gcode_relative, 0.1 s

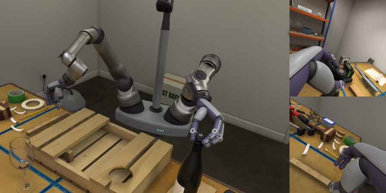R 472 -413 102, 20 -4 -98, -19 -98 1, 44, tips 16 21 137, 25 82 138, 6 82 138, -15 83 134. L 752 327 306, 80 -23 -56, -34 -93 -11, 22, tips 17 -33 136, 24 -73 138, 6 -71 137, -13 -69 134. Camera 1471 339 800, -85 -24 -46, -31 95 8

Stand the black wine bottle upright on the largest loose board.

T1 G91 G1 X0.0 Y0.0 Z0.0 A0.0 B0.0 C0.0 S43.8
T2 G91 G1 X0.0 Y0.0 Z-3.0 A0.0 B0.0 C0.0 S7.5
